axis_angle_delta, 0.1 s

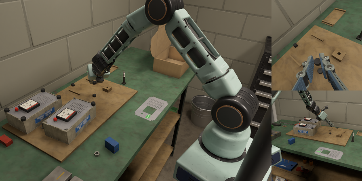R 728 -27 113, 64 -32 -70, -44 -90 0, 18. Base. Camera -85 584 691, 55 -64 -53, -74 -67 5

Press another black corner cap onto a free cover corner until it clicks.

position: -1.0 5.1 0.7; rotation: 0.04 0.05 1.00 8.0; gripper: 0.0
